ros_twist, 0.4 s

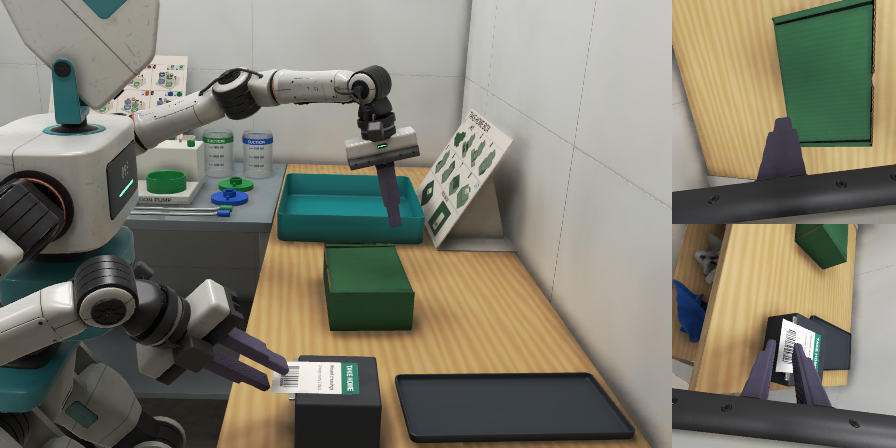R 410 -388 89, 66 40 -64, 71 -4 70, 24. L 637 38 156, 23 0 -97, -97 0 -23, 0. Camera 431 -1148 564, 7 94 -33, 100 -7 3

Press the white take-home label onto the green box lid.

right_twist: {linear: {x: 0.035, y: 0.010, z: 0.017}, angular: {x: 0.00, y: 0.00, z: 0.00}}
right_gripper: {position: 0.020}
left_twist: {linear: {x: 0.000, y: 0.000, z: 0.000}, angular: {x: 0.00, y: 0.00, z: 0.00}}
left_gripper: {position: 0.000}
